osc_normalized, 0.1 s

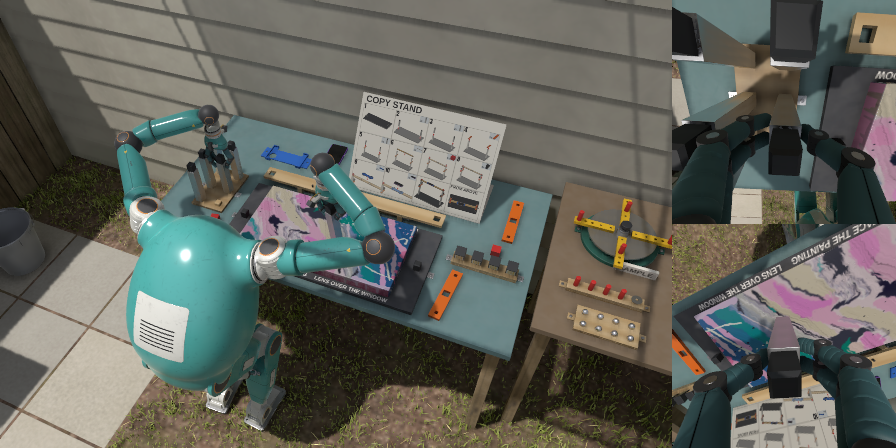R 357 -307 962, 10 -3 -99, 34 94 0, 24, tips 0 -21 145, 12 20 146, -12 20 146. L 524 236 861, 1 0 -100, 0 -100 0, 27, tips 0 23 146, 12 -21 147, -12 -21 147. Base. Camera -768 -876 2346, 59 29 -75, 40 -92 -4

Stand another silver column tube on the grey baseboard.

[0.000, 0.000, 0.000, 0.000, 0.000, 0.000, 0.86, 0.000, 0.000, 0.000, 0.000, 0.000, 0.000, 0.000, 0.000, 0.000, 0.000, 0.000, 0.000, 0.000, 0.000, 0.000, 0.83, 0.000, -0.067, -0.024, 0.000, 0.046, -0.023, 0.000, 0.045, -0.023, 0.000, 0.000, 0.000]
